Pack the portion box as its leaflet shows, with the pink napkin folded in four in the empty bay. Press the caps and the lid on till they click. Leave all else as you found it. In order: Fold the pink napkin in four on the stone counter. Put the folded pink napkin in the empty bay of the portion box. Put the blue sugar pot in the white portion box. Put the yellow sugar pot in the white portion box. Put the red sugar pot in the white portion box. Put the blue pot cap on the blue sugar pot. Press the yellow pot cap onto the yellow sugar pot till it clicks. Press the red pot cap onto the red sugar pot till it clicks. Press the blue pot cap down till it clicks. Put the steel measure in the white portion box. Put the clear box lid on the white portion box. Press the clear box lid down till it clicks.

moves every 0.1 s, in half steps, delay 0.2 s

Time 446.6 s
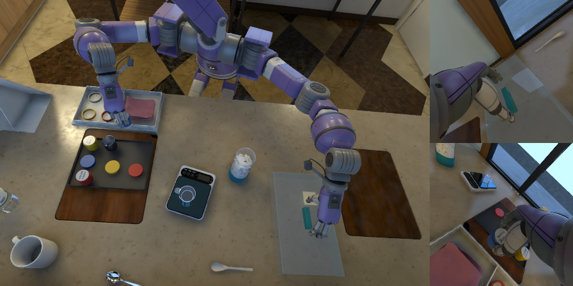C560 R431685384500600499524499403040t515518624i524574625m507574625r490541558e389661469 L595686295500600500504500600088t515505624i524402626m507402625r490460566e601655391

R440502600502508500500r500501499
R444500596502508500500
R448500588500508500500
R458500568500506500500
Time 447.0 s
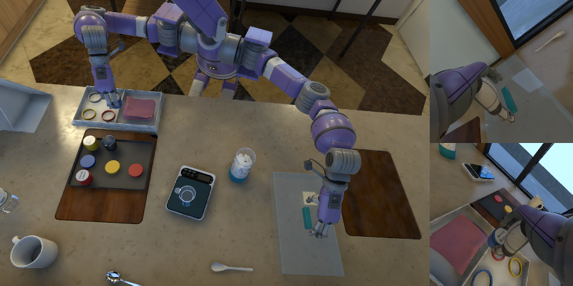C560 R417685407500600500518500402040t515519624i524574625m506574625r490542556e389663500 L595686295500600500504500600088t515505624i524402626m507402625r490460566e601655391

R472500548
R486500524502502500500
R494500508
hold
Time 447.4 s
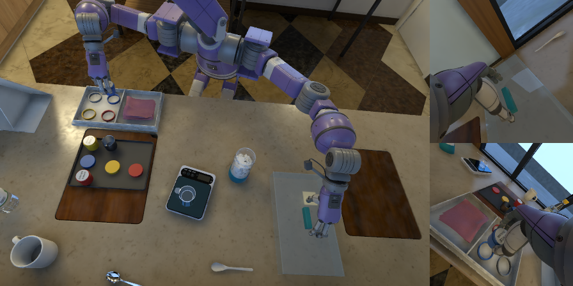C560 R410685420500600499514499401040t515518624i524574625m506574625r490543556e392664512 L595686295500600500504500600088t515505624i524402626m507402625r490460566e601655391

hold
hold
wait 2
R500530500502500498500e500508506
R500558502502500496500
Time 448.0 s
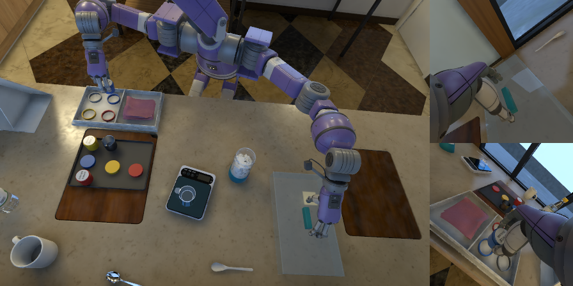C560 R409685421500600500514500401040t515519624i524574625m506574625r490543556e392664512 L595686295500600500504500600088t515505624i524402626m507402625r490460566e601655391

R498566504502500496500
R500558504
R500544500
R500532500
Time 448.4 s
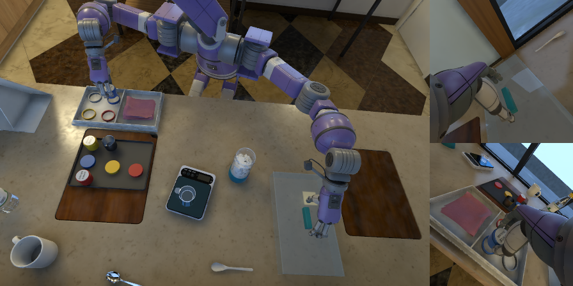C560 R409694421502600501514501401040t515519624i524574625m506574625r490543556e393665515 L595686295500600500504500600088t515505624i524402626m507402625r490460566e601655391

R500518500
hold
hold
R500500500t500513498i499494499m501494499
